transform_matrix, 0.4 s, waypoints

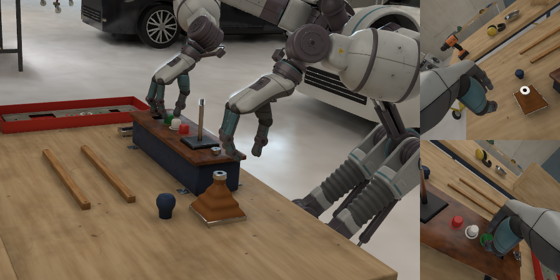R 694 76 136, 1 0 -100, 98 19 1, 23, tips 21 33 153, 29 75 155, 4 78 154. L 655 596 197, 1 0 -100, -98 -19 -1, 34, tips 21 -30 154, 30 -85 155, 6 -85 154. Base. Camera 1107 1714 606, -30 -90 -31, -95 30 6
right matrix: -0.193 0.981 0.007 0.694 0.981 0.193 -0.003 0.076 -0.004 0.006 -1.000 0.136; gripper: 0.023; thumb: 0.021 0.033 0.153; index: 0.029 0.075 0.155; middle: 0.004 0.078 0.154
left matrix: 0.188 -0.982 0.006 0.655 -0.982 -0.188 -0.001 0.596 0.002 -0.006 -1.000 0.197; gripper: 0.034; thumb: 0.021 -0.030 0.154; index: 0.030 -0.085 0.155; middle: 0.006 -0.085 0.154
base: 0.000 0.000 0.000

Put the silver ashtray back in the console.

right matrix: -0.193 0.981 0.007 0.719 0.981 0.193 -0.003 -0.008 -0.004 0.007 -1.000 0.163; gripper: 0.053; thumb: 0.021 0.020 0.153; index: 0.030 0.095 0.154; middle: 0.005 0.095 0.154
left matrix: 0.188 -0.982 0.007 0.654 -0.982 -0.188 -0.001 0.595 0.002 -0.007 -1.000 0.198; thumb: 0.022 -0.030 0.154; index: 0.030 -0.085 0.154; middle: 0.006 -0.086 0.154
